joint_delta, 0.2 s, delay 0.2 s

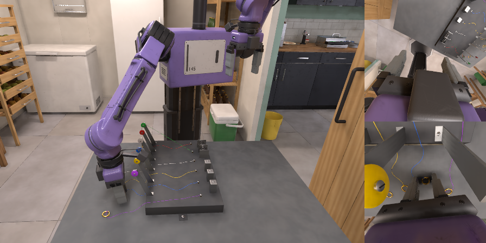R joints 110 3 -37 76 70 -63 58, 528 -451 864, 1 12 -99, 99 -12 0, 34. L joints 155 5 49 94 3 -88 77, 423 -3 1181, 0 0 -100, 0 -100 0, 94. Torso joints 788. Base. Camera 1078 -482 1376, -83 33 -45, 36 93 2

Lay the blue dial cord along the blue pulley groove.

R496502501496500502499482 L498498500497501498500500 B500500500
